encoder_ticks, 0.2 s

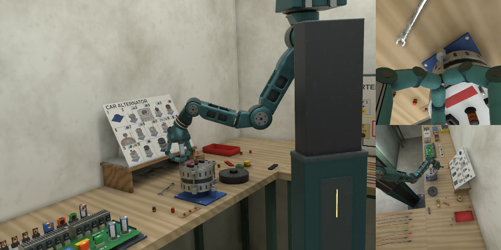R joints -79 23 87 -10 -71 -165, 193 480 130, 0 1 -100, -44 -90 0, 6, tips 0 -5 134, 13 8 137, -11 7 135. Torso joints 821. Base. Camera -1273 674 552, 97 -16 -18, -17 -98 -6
1153,2310,3034,1936,1243,171,6,0,-5,134,13,8,137,-11,7,135,821,0,0,2048

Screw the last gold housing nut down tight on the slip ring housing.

1146,2309,3026,1908,1245,205,17,0,13,116,-16,-9,104,17,-9,105,821,0,0,2048
